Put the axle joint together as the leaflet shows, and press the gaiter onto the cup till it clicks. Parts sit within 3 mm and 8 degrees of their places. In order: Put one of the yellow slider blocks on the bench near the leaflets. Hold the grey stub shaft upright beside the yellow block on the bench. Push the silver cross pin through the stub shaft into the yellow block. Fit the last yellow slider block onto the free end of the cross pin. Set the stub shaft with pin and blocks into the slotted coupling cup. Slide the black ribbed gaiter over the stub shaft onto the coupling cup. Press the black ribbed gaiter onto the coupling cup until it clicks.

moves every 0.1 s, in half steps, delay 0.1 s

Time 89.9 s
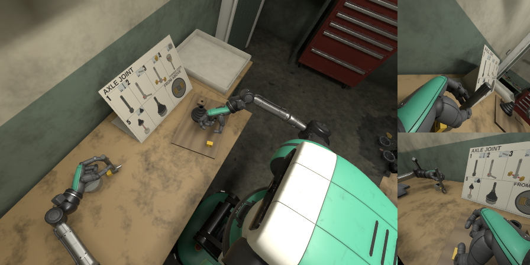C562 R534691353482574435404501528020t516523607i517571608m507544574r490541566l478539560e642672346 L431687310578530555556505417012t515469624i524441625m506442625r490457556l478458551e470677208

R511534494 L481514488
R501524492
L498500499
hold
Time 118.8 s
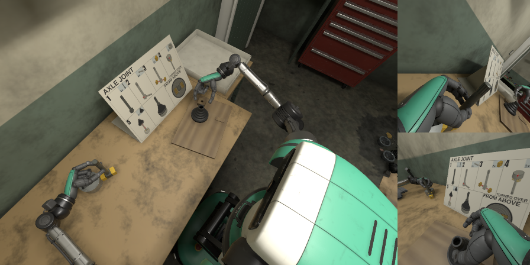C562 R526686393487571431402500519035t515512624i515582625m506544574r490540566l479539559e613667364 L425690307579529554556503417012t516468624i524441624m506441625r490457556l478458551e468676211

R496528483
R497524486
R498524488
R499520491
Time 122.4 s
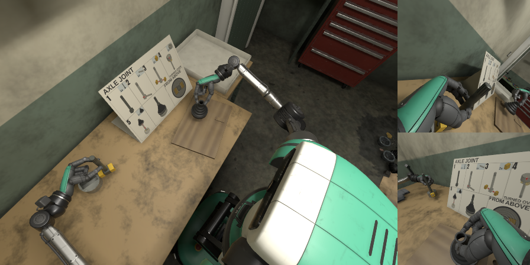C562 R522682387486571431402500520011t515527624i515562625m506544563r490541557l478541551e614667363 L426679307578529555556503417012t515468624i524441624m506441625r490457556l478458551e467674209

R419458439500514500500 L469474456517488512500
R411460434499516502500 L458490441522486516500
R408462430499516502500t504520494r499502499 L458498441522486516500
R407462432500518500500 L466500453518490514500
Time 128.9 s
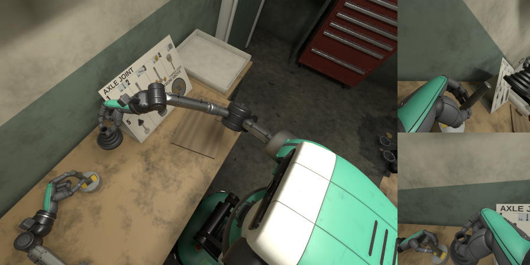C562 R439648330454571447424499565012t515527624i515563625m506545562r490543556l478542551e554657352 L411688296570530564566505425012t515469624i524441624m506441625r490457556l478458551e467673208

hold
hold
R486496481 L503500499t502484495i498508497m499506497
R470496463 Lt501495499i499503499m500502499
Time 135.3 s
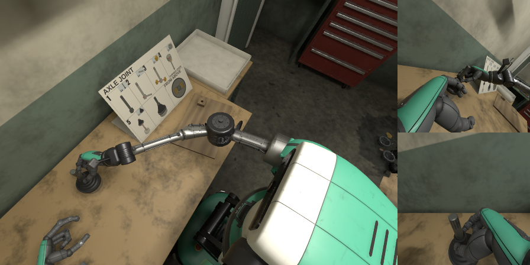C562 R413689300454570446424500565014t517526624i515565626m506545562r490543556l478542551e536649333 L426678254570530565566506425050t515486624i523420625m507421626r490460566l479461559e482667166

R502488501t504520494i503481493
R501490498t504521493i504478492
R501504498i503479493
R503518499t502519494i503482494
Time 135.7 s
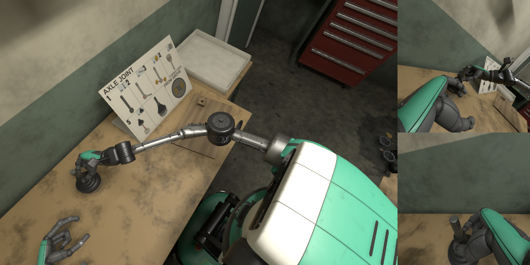C562 R413687300454570446424500565013t520526624i515564625m506545562r490543556l478542551e536648333 L426678254570530565566506425050t515486624i523420625m507421626r490460566l479461559e482667166

R502524501t501521493i503480493
R499530502e499504493
R498536504500502496500i503482494e497506492
R498544504t497523493i503480493
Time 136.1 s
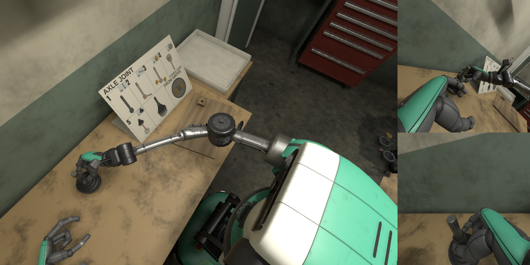C562 R413689300453570446424499565014t521524624i515562624m506545562r490543556l478542551e536649333 L427678254570530565566506425050t515486624i523420625m507421626r490460566l479461559e482667166

R498552504
R499558502
R493506501500500500500
hold
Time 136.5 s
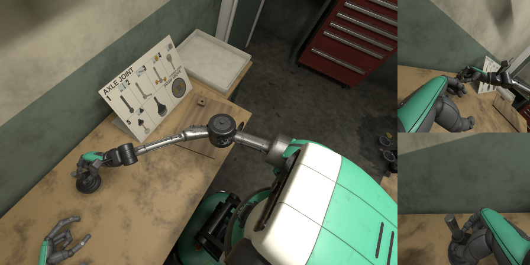C562 R413689300452569446424498565015t523523624i515563625m506545562r490543556l478542551e536650332 L427678254570530565566506425050t515486624i523420625m507421626r490460566l479461559e482667166

hold
Rt501521494 L500498500
hold
hold
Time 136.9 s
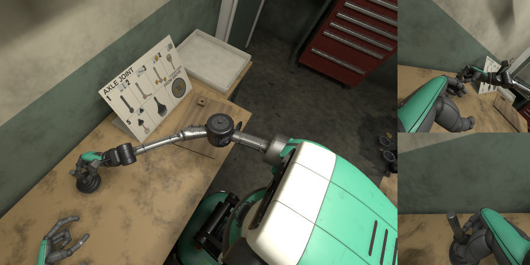C562 R412690300452569446424498565014t518525624i515563625m507545562r490543556l478542551e536650333 L426678254570530565566506425050t515486624i523420625m507421626r490460566l479461559e482667166

R500498500499500497500t501514497i502486496
R502494501500500496500t501509498i501490497
R504490500501502494500
R504490500t502510498
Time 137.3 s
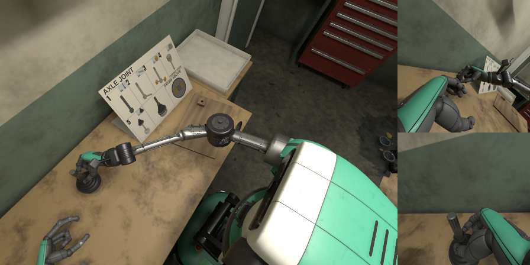C562 R413690300453570446424500565014t518525624i515564625m507545562r490543556l478542551e536650332 L426678254570530565566506425050t515486624i523420625m507421626r490460566l479461559e482667166

R503494499501500498500
Rt503512498i502488497
Rt503514497i502485496
R503498499t504517495i503482494
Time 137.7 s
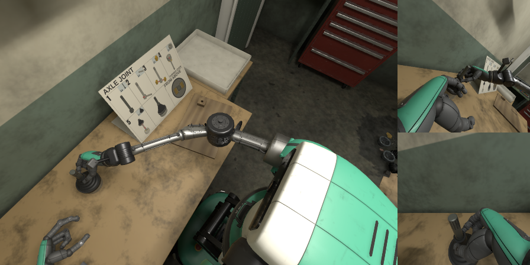C562 R413689300454571446425501566014t518525624i515564625m507545562r490543556l478542551e536649332 L426678254570530565566506425050t515486624i523420625m507421626r490460566l479461559e482667166

R503492499t504519495i503480493
R503488499t505521494i504478492
R502498501
R502514501
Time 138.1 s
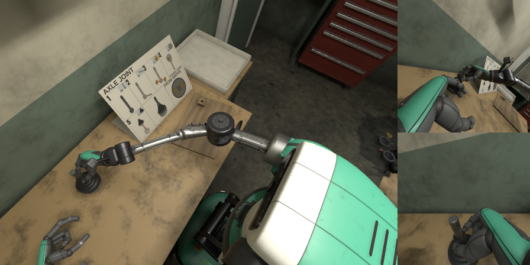C562 R413687300454571446424501566013t521526624i515563625m507545562r490543556l478542551e536648333 L426678254570530565566506425050t515486624i523420625m507421626r490460566l479461559e482667166

R500524500t501521494i503479492
R499532502
R498536504t501523493i502482493e499508493
R500544504t495524493i502482493e499508493
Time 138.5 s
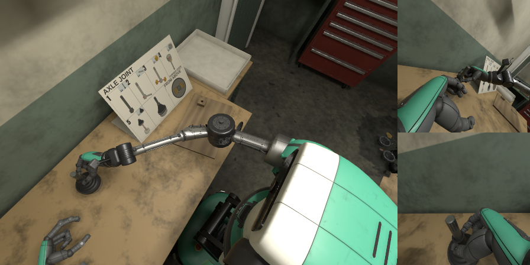C562 R413689300453570446424500565015t522523625i516561625m506545562r490543556l478542551e536650332 L427678254570530565566506425050t515486624i523420625m507421626r490460566l479461559e483667166

R499552502
R498560504
R498568504
R499572502
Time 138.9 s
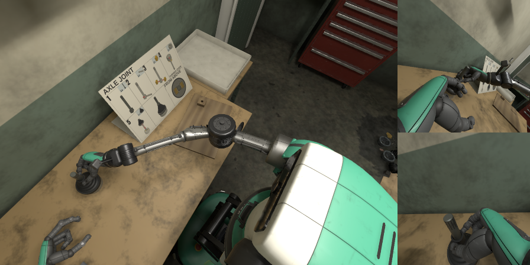C562 R413690300452568445424498565016t525522624i516562624m506545562r490543556l478542551e536650332 L427678254570530565566506425050t515486624i523420625m507421626r490460566l479461559e482667167

R490504502501500498500 L490506502
R488504502501500498500
hold
Rt500522493
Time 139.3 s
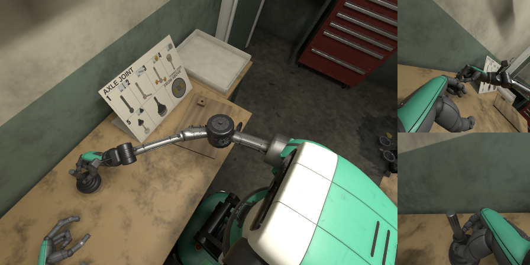C562 R412690300452568445424499564014t520524624i515563625m506545562r490543556l478542551e536651332 L426679254570530565566506425050t515486624i523420625m507421626r490460566l479461559e483668167

hold
R500506500t502522493
hold
hold
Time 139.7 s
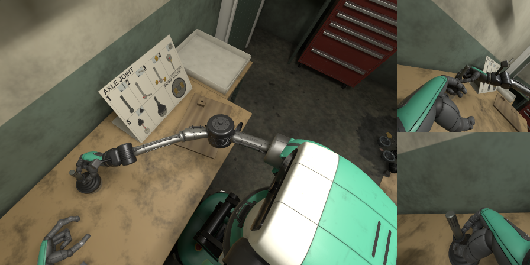C562 R412690300452568445424498565014t520525624i515563625m506545562r490543556l478542551e536651332 L426678254570530565566506425050t515486624i523420625m507421626r490460566l479461559e483667166

R503500499500502496500
R507494499501502492500t502522494
R505494498503502493500t503522494
hold
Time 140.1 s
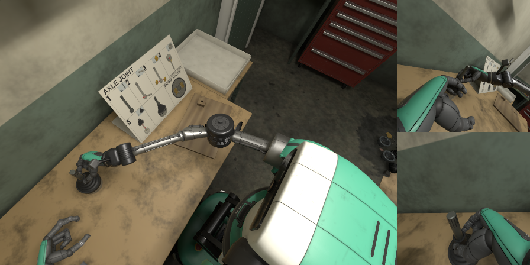C562 R413690300454570446425500566014t520525624i515563625m507545562r490543556l478542551e536650332 L426679254570530565566506425050t515486624i523420625m507421626r490460566l479461559e483667166

R503496499t505522493i503480493
hold
hold
R503504499t505521493
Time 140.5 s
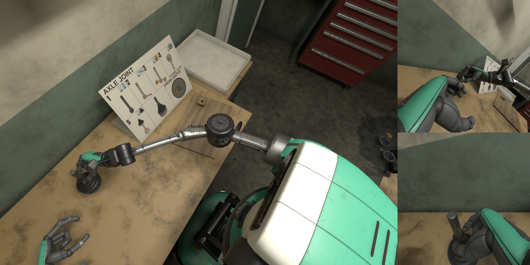C562 R413690300454571447425500566013t521525624i515564625m507545562r490543556l478542551e536649332 L426679254570530565566506425050t515486624i523420625m507421626r490460566l479461559e483667167

R503510499
R502516501498500499500
R500520500
R500520500t505522493i503481494
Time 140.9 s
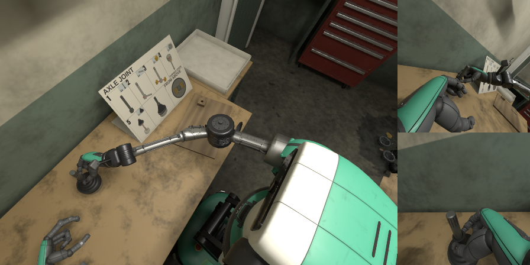C562 R413691300453570447425500566014t522525624i515563625m507545562r490543556l478542551e536650332 L426678254570530565566506425050t515486624i523420625m507421626r490460566l479461559e483667167

hold
R500518500
hold
R501518498
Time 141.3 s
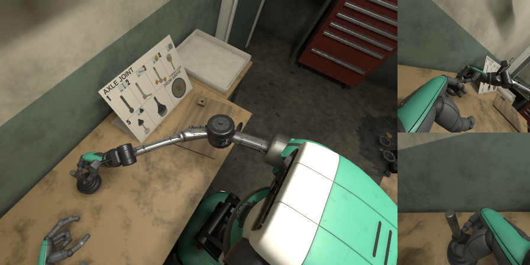C562 R413691300453570447424499566014t524524624i516563625m506545562r490543556l478542551e536651332 L426678254570530565566506425050t515486624i523420625m507421626r490460566l479461559e483667167

R501524498
R501530498e497504492
R501536498t493523494i503480493e498506490
R500542500e498510490
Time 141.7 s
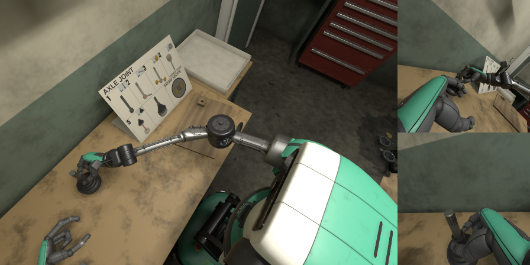C562 R413691300452570446424498565014t525524624i516563625m506545562r490543556l478542551e536651332 L427678254570530565566506425050t515486624i523420625m507421626r490460566l479461559e483667167

R500542500
hold
R498542499
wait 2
R500552500
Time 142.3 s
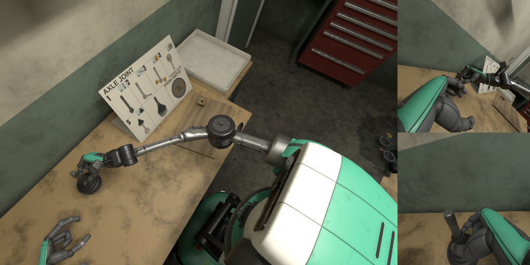C562 R413692300452569446424499565015t524523625i516562624m506545562r490543556l478542551e536651331 L427678254570530565566506425050t515486624i523420625m507421626r490460566l479461559e483667167

R500560500
R500560500
hold
hold
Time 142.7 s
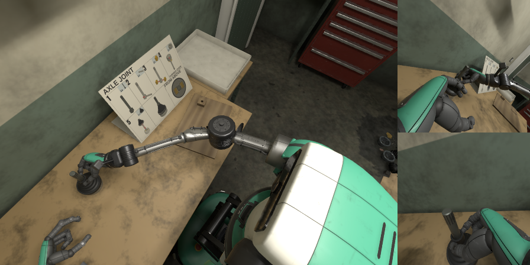C562 R413692300451568445424498565016t526523625i517563625m506545562r490543556l478542551e536651331 L427678254570530565566506425050t515486624i523420625m507421626r490460566l479461559e483667167

R490506502501500498500
hold
R492512503
hold
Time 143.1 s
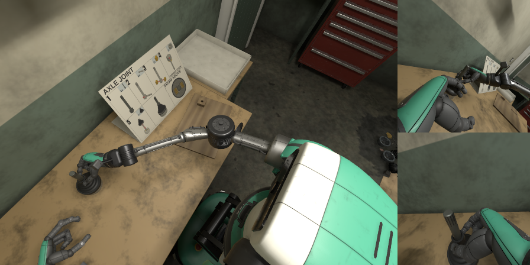C562 R412692300451568445424498565016t523522625i515562625m507545562r490543556l478542551e536651332 L426679254570530565566506425050t515486624i523420625m507421626r490460566l479461559e483667167

hold
R499506502t495524493
R499500502 L497504501
R499494502
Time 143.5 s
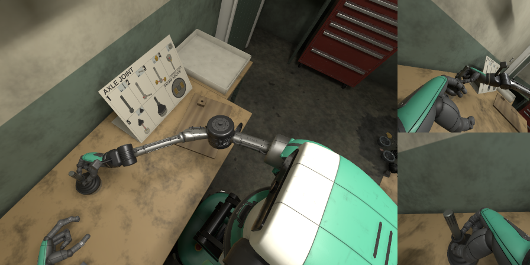C562 R412692300452568445424498565015t523523625i515562625m507545562r490543556l478542551e536651331 L426678254570530565566506425050t515486624i523420625m507421626r490460566l479461559e483667166

R501488503
R501490503t499524493
Rt503520495i503482494
Rt505522494i504480493
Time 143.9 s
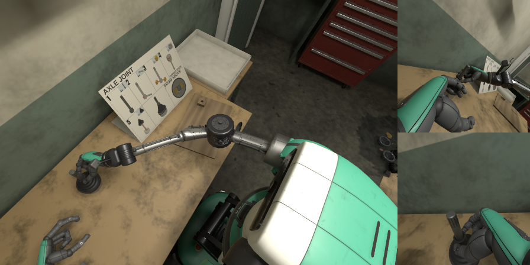C562 R412690300452569446424499565014t517524625i515562625m507545562r490543556l478542551e536650332 L426679254570530565566506425050t515486624i523420625m507421626r490460566l479461559e483667167

Rt505522493
Rt505522493
hold
hold
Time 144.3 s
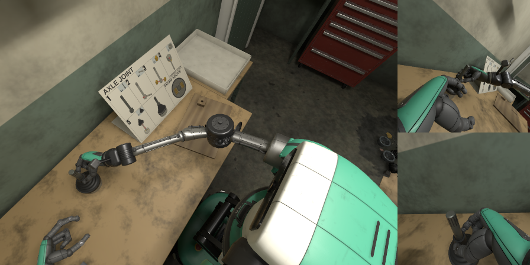C562 R412690301452569446424499565014t519525624i517563625m506545562r490543556l478542551e536650332 L426679254570530565566506425050t515486624i523420625m507421626r490460566l479461559e483667167

R502498501t504515496i501485495
R502500501t501504499i500495499
Rt500499500i500501500
Rt500499500
Rt500499500i501502500
R503500503t500498500i500502500
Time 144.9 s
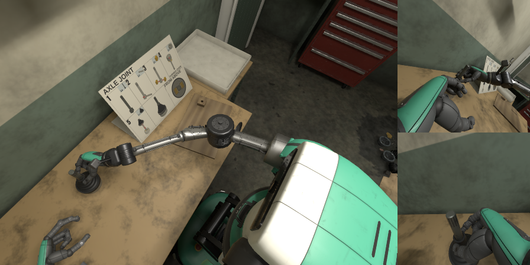C562 R412690300452569446424499565017t519523625i517565626m506545562r490543556l478542551e536650332 L426679254570530565566506425050t515486624i523420625m507421626r490460566l479461559e483667167

R516492518t499495500i500508500m500499502r500499502l500499501
R531482535t498490500i499513500m500499506r500498504l501498503e527490549
R542474549t498486500i499516500r501497505l501498505e537484561
R546468555t498491500i499511500m500500506r500499506e545486563
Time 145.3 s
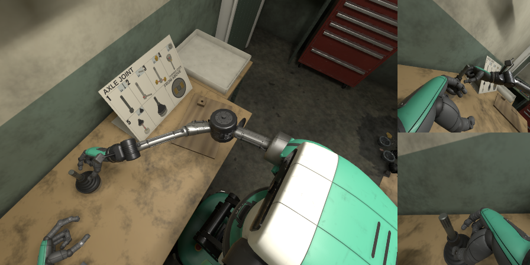C562 R416688305452569446424498566029t517515625i517576626m506544566r490541559l478540553e539650337 L426679254570530565566506425050t515486624i523420625m507421626r490460566l479461559e483667167

R549466558t498496500i498506500m500500506r500500504e548484562
R548468555r500501503l500500502e548484555
R540472548m500500503r500500502e542486544
R530478537r500500502l500500502e532488531
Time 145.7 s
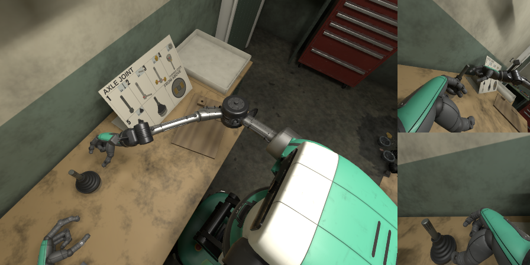C562 R427680318451569446425498566040t515509625i515584626m506544573r490541564l478539557e549646350 L426679254570530565566506425050t515486624i523420625m507421626r490460566l479461559e483667167

R518488519
Rr500499501l501500502
R500500500
hold
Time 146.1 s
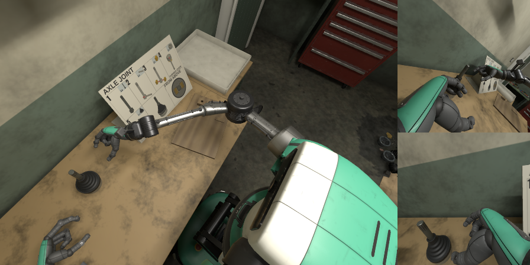C562 R430678321452569446424499565040t515509625i515585626m506543574r490540566l479539559e554645355 L426679254570530565566506425050t515486624i523420625m507421626r490460566l479461559e483667167

hold
hold
hold
hold
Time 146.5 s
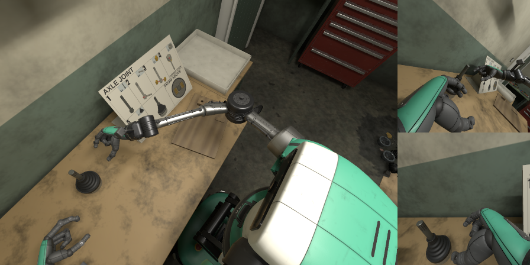C562 R430678321452569446424499565040t515509625i515585626m506543574r490540566l479539560e554645355 L426679254570530565566506425050t515486624i523420625m507421626r490460566l479461559e483667167

hold
hold
hold
hold
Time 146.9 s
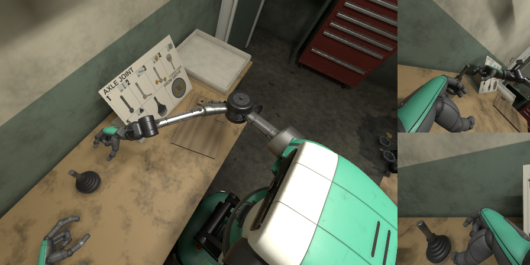C562 R430678321452569446424499565040t515509625i515585626m506543574r490540566l479539560e553645355 L426679254570530565566506425050t515486624i523420625m507421626r490460566l479461559e483667167

done
